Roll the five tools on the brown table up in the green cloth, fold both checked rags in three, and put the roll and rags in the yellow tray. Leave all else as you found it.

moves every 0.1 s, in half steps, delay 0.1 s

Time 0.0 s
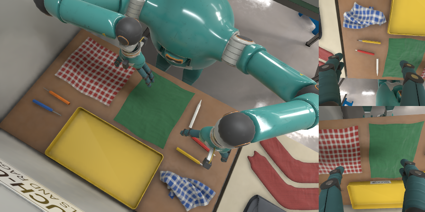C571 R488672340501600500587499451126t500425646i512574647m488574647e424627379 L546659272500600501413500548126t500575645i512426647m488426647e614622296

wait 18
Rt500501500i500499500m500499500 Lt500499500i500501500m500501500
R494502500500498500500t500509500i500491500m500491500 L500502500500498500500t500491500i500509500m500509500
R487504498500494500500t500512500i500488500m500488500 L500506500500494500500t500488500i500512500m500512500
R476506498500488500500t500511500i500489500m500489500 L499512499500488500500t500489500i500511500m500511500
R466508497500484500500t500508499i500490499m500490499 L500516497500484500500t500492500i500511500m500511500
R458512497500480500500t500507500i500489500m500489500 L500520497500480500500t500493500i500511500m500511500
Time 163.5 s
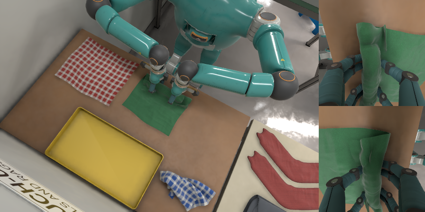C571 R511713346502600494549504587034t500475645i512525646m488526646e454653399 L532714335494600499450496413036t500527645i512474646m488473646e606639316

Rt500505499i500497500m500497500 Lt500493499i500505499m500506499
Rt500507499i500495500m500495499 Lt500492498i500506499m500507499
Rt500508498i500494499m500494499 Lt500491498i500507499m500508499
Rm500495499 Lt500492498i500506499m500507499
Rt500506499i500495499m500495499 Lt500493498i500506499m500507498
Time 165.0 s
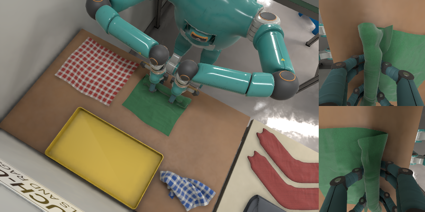C571 R511713346502600494549504587020t500481644i512519646m488519646e454653399 L532714335494600499450496413020t500519644i512483646m488480646e606639316

hold
hold
hold
hold
hold
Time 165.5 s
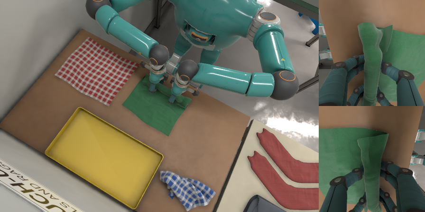C571 R511713346502600494549504587020t500482644i512518646m488518646e454653399 L532714335494600499450496413020t500519644i512483645m488480646e606639316

hold
hold
hold
hold
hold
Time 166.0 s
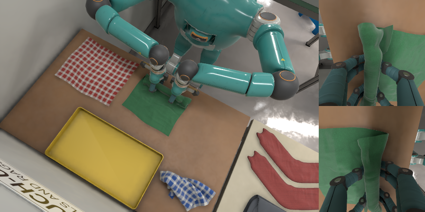C571 R511713346502600494549504587020t500482644i512518646m488518646e454653399 L532714335494600499450496413020t500519644i512483645m488480646e606639316

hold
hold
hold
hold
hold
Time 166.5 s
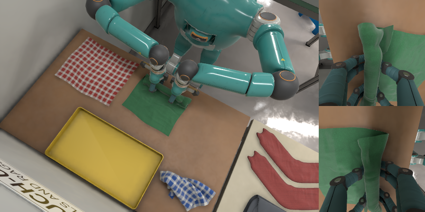C571 R511713346502600494549504587020t500482644i512518646m488518646e454653399 L532714335494600499450496413020t500519644i512483645m488480646e606639316

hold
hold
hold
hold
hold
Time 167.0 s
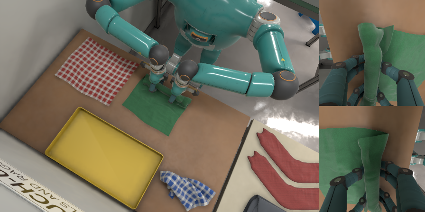C571 R511713346502600494549504587020t500482644i512518646m488518646e454653399 L532714335494600499450496413020t500519644i512483645m488481646e606639316

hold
R500504500503498497500 L500504500504500499500
R500504500506498497500 L500504500506498497500
R499502499511500494500 L500504497509498494500
R499500499514500492500 L500502497514500492500
